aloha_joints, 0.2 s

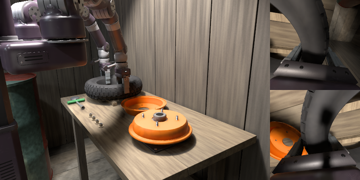R joints -35 69 21 51 -2 40 49, 475 98 78, 0 -3 -100, 22 98 -3, 77. L joints 20 71 15 58 -2 35 -31, 533 369 78, 0 2 -100, 21 98 2, 78. Torso joints 829. Base. Camera -190 -807 380, 62 74 -27, 76 -65 -4
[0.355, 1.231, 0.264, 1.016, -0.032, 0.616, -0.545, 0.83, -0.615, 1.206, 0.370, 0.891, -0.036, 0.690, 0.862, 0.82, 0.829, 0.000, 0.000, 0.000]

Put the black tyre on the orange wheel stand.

[0.357, 1.160, 0.272, 1.067, -0.008, 0.631, -0.564, 0.72, -0.610, 1.117, 0.395, 0.956, -0.019, 0.672, 0.835, 0.72, 0.830, 0.000, 0.000, 0.000]
